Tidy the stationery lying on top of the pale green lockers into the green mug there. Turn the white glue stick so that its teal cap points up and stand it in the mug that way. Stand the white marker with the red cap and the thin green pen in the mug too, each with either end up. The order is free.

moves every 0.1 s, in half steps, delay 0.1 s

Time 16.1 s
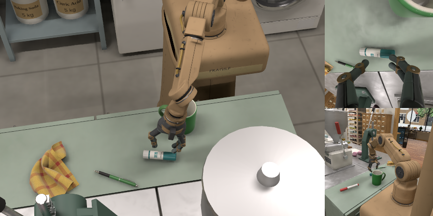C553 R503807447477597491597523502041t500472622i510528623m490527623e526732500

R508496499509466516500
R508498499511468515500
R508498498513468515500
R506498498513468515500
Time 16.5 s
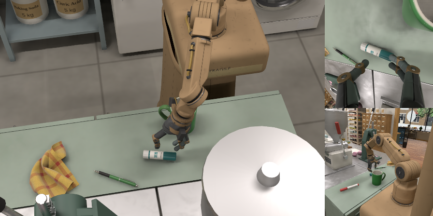C553 R505806447468595493590532528041t500472622i510528623m490527623e530732499

R508496499513468515500
R508496499513468515500
R508498499513468515500
R506500500515470514500
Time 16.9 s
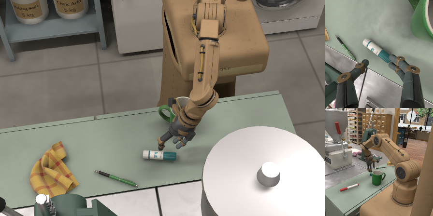C553 R507805446459591493576538553041t500472622i510528623m490527623e533732499

R506498500518470515500
R508498499518470515500
R508500499518470515500
R508500498518472515500
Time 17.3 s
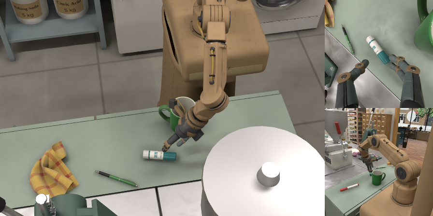C553 R508805446450587494557537573041t500472622i510528623m490527623e537733498

R508500498520472515500
R508502499520472515500
R506502500520472515500
R506504500521472514500
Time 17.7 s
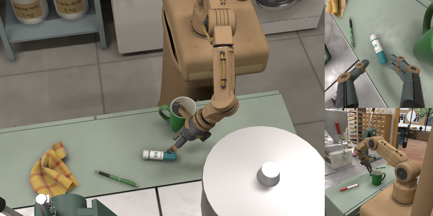C553 R510805446442581495535531589041t500472622i510528623m490527623e541736497

R506506498521474514500
R504508499521474514500
R502508499521476514500
R500504500513484508500
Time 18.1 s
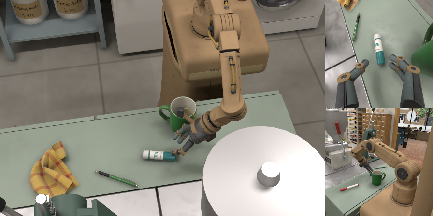C553 R512806446434575496513517598041t500472622i510528623m490527623e544740496

hold
hold
hold
hold
hold
